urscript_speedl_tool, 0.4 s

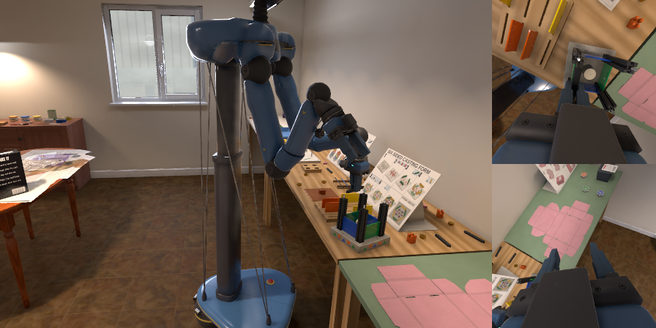R 333 266 905, 47 71 -52, -75 0 -67, 60. L 461 512 1241, 8 100 4, 44 0 -90, 11. Base. Camera 1523, 0 31 95, 100 -1 0

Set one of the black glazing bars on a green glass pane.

speedl(in_tool([0.000, 0.000, 0.000, 0.00, 0.00, 0.00]), a=5) # right
rq_move(92) # right
speedl(in_tool([-0.006, -0.001, 0.051, 0.00, 0.00, -0.02]), a=5) # left
rq_move(255) # left
set_base([0.000, 0.000, 0.000])
